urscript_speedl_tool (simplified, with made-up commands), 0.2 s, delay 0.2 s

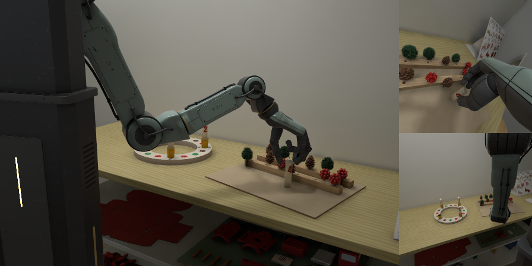R 284 403 1180, 3 100 0, 100 -3 2, 32, tips 19 31 148, 31 82 150, 9 81 150, -13 48 80. Base. Camera 506, 0 26 96, 100 -1 0

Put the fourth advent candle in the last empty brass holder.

speedl(in_tool([0.000, 0.000, 0.023, 0.00, 0.00, 0.00]), a=5)
rq_move(206)
set_thumb([-0.001, 0.023, 0.000])
set_index([0.000, -0.021, 0.000])
set_middle([0.000, -0.020, 0.000])
set_ring([0.000, 0.000, 0.000])
set_base([0.000, 0.000, 0.00])
